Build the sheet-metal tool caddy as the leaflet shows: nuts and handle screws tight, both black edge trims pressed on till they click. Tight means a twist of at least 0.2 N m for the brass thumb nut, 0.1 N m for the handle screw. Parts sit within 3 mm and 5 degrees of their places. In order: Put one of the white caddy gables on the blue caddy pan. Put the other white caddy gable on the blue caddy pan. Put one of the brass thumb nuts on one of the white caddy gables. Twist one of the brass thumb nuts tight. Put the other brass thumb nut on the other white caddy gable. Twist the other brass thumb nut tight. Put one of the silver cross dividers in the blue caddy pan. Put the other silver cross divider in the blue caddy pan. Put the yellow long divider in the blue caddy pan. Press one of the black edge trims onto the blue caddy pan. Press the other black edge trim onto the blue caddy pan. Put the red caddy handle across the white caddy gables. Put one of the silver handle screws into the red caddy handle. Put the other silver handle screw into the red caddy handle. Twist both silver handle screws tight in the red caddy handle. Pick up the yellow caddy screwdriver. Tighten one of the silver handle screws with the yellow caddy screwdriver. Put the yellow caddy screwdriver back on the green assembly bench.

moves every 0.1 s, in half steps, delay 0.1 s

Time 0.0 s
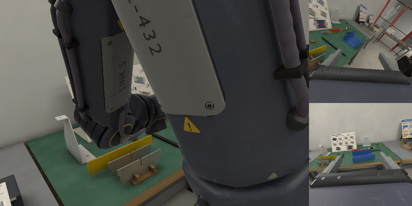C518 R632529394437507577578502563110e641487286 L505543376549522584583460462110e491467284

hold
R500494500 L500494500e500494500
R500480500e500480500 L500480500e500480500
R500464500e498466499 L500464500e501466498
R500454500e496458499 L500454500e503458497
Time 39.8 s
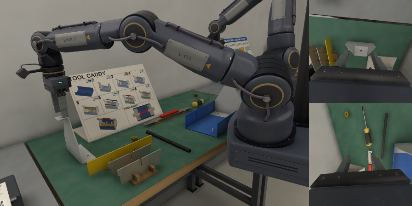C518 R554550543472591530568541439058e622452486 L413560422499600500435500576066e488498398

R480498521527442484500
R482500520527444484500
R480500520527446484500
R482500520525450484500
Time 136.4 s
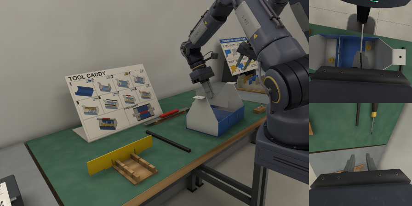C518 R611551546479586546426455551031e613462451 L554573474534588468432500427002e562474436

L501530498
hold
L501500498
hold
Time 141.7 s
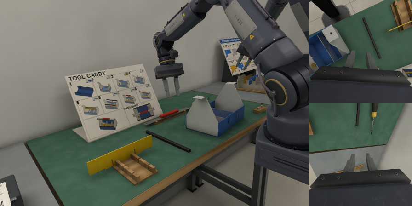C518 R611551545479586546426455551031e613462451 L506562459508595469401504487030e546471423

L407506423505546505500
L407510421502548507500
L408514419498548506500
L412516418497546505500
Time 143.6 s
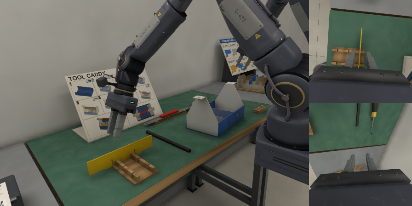C518 R611551545479586546426455551031e613462451 L458575406469591474435500576030e530469398

hold
L502496499
hold
L504502501499500502492
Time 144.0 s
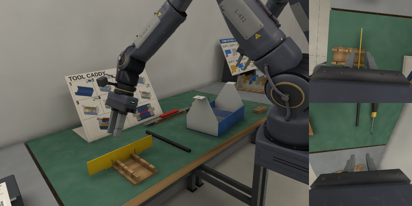C518 R611551545479586546426455551031e613462451 L459575406469591474435500576030e530468398

L514518510
L524534519
L529542524
L527548522
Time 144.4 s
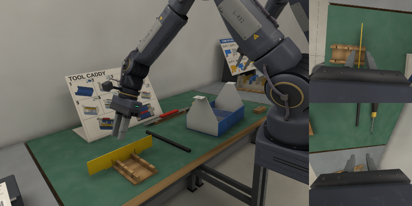C518 R611551545479586546426455551031e613462451 L463581410469591473435500576022e530470403

L516544510
L504538501
L496532493
L492528492
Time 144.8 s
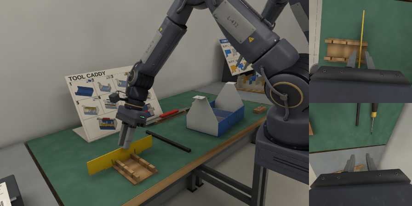C518 R611551545479586546426455551031e613462451 L464590411469591473435500576022e527475408

L496516493
hold
L502498499
L502498501500500500478
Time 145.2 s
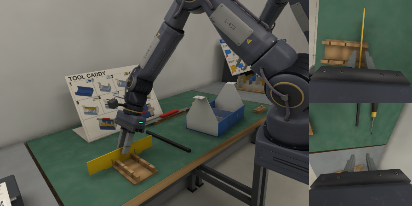C518 R611551545479586546426455551031e613462451 L463593410469591473435500576022e526476409

hold
hold
hold
hold
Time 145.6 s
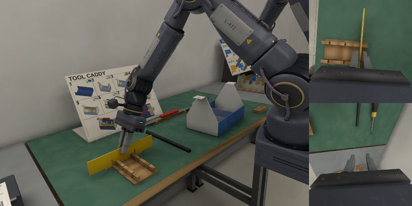C518 R611551545479586546426455551031e613462451 L463593410469591473435500576003e526477409

hold
hold
hold
L502474499
L502448499
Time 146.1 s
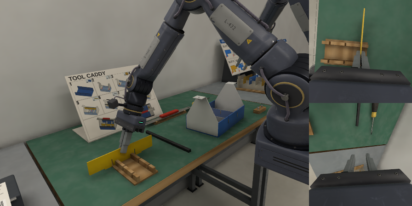C518 R610551545479586546426455551031e613462451 L463591410469591473435500576002e526475408

L507434504502498501500
L516432510504492499500
L537436524511476499500
L556442540518458501500
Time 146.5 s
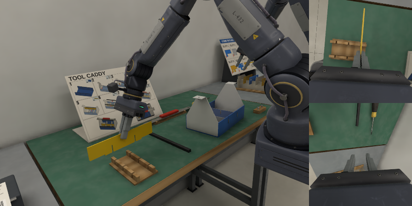C518 R611551545479586546426455551031e613462451 L467577413471592475429497570002e533467401

L568446549523448500500e545468493
L574446555523442498500
L578444556521440497500
L577446554520440495500
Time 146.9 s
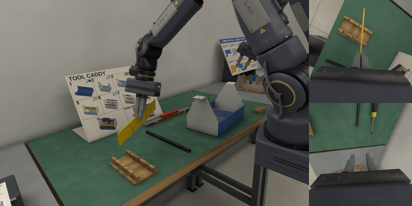C518 R611551545479586546426455551031e613462451 L482565424481596481406488533002e543460398

L576446556518440494500
L578448558516440494500
L579450561514438493500
L580452559513438491500
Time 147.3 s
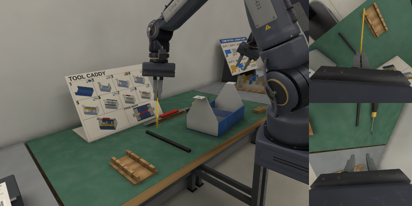C518 R611551545479586546426455551031e613462451 L499554437493599487401491487002e551456395

L580458559513440491500
L583462562511438490500
L585468562507438488500
L586474565506438487500
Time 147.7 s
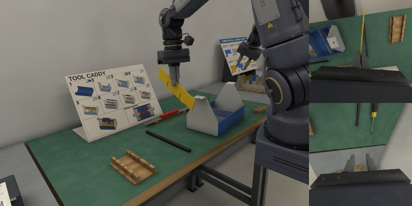C518 R611551545479586546426455551031e613462451 L517546450505600494418501443002e556454395

L586484565504440486500e528498526
L588494565504440485500e529500533
L586508565502440484500
L583522562498440483500
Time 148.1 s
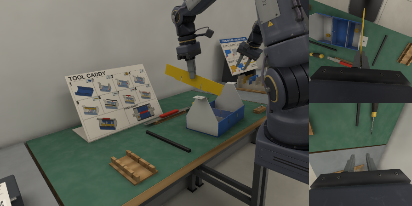C518 R611551545479586546426455551031e613462451 L536545464517599501452509413002e563454401

L578536558496440482500
L574548555496440482500
L570562550495440480500
L559570543493442480500
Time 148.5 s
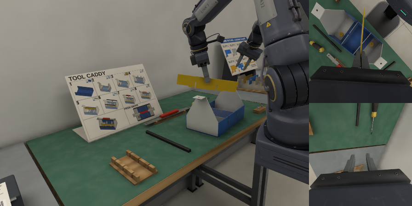C518 R611551545479586546426455551031e613462451 L553555476529596507497509400002e567457412

L550574536493444480500
L540572527493450481500
L526568517495456486500
L512560509498464493500
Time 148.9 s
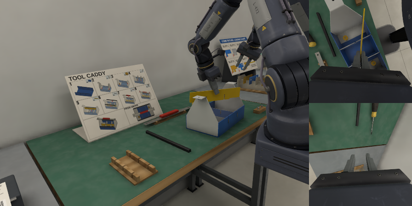C518 R611551546479586546426455551031e613462451 L562571483537592514535501406002e567463423

L503552503501468498500e502518525
L501542498500474500500
L499524496500486500500
L499506498
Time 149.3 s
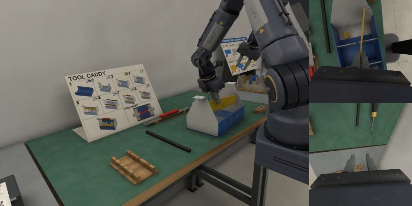C518 R611551545479586546426455551031e613462451 L563580483535591521552500414002e567466427

hold
L501498498499500502500
hold
hold
